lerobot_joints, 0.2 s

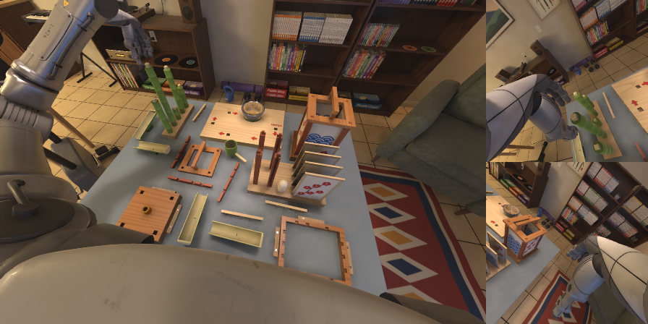R joints 8 93 30 128 96 -86 33, 472 -439 416, 0 0 -100, 99 17 0, 104, tips 9 -10 133, 25 112 135, 6 113 135, -11 113 131. L joints 46 69 -15 101 60 -92 37, 672 488 338, 0 0 -100, -98 -17 0, 53, tips 13 -16 134, 25 -85 135, 6 -86 135, -11 -86 131. Torso joints 691. Base. Head 12 55. Camera 125 15 599, 56 12 -82, 21 -98 0
{"right_j1.pos": 8.3, "right_j2.pos": 92.8, "right_j3.pos": 29.7, "right_j4.pos": 127.9, "right_j5.pos": 96.1, "right_j6.pos": -86.0, "right_j7.pos": 33.3, "right_grip.pos": 100, "right_thumb_x.pos": 8.7, "right_thumb_y.pos": -10.1, "right_thumb_z.pos": 133.0, "right_index_x.pos": 24.9, "right_index_y.pos": 112.3, "right_index_z.pos": 134.9, "right_middle_x.pos": 6.5, "right_middle_y.pos": 112.7, "right_middle_z.pos": 135.3, "right_ring_x.pos": -11.4, "right_ring_y.pos": 113.2, "right_ring_z.pos": 131.3, "left_j1.pos": 46.4, "left_j2.pos": 69.3, "left_j3.pos": -15.4, "left_j4.pos": 101.3, "left_j5.pos": 60.2, "left_j6.pos": -91.6, "left_j7.pos": 37.2, "left_grip.pos": 51, "left_thumb_x.pos": 13.0, "left_thumb_y.pos": -16.4, "left_thumb_z.pos": 134.0, "left_index_x.pos": 24.8, "left_index_y.pos": -85.5, "left_index_z.pos": 135.3, "left_middle_x.pos": 6.3, "left_middle_y.pos": -85.9, "left_middle_z.pos": 135.4, "left_ring_x.pos": -11.3, "left_ring_y.pos": -86.4, "left_ring_z.pos": 131.3, "t1.pos": 691.4, "forward.pos": 0.0, "left.pos": 0.0, "turn_left.pos": 0.0, "pan.pos": 11.9, "tilt.pos": 55.0}

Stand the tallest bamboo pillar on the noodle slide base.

{"right_j1.pos": 8.3, "right_j2.pos": 92.8, "right_j3.pos": 29.6, "right_j4.pos": 127.9, "right_j5.pos": 96.1, "right_j6.pos": -86.0, "right_j7.pos": 33.4, "right_grip.pos": 100, "right_thumb_x.pos": 8.8, "right_thumb_y.pos": -9.9, "right_thumb_z.pos": 133.1, "right_index_x.pos": 24.9, "right_index_y.pos": 112.2, "right_index_z.pos": 134.9, "right_middle_x.pos": 6.5, "right_middle_y.pos": 112.7, "right_middle_z.pos": 135.4, "right_ring_x.pos": -11.4, "right_ring_y.pos": 113.0, "right_ring_z.pos": 131.4, "left_j1.pos": 42.9, "left_j2.pos": 68.6, "left_j3.pos": -15.6, "left_j4.pos": 102.7, "left_j5.pos": 58.2, "left_j6.pos": -89.5, "left_j7.pos": 38.4, "left_grip.pos": 42, "left_thumb_x.pos": 14.0, "left_thumb_y.pos": -21.4, "left_thumb_z.pos": 134.0, "left_index_x.pos": 24.8, "left_index_y.pos": -80.3, "left_index_z.pos": 135.3, "left_middle_x.pos": 6.3, "left_middle_y.pos": -81.5, "left_middle_z.pos": 135.4, "left_ring_x.pos": -11.3, "left_ring_y.pos": -82.0, "left_ring_z.pos": 131.3, "t1.pos": 691.3, "forward.pos": 0.0, "left.pos": 0.0, "turn_left.pos": 0.0, "pan.pos": 12.0, "tilt.pos": 55.0}
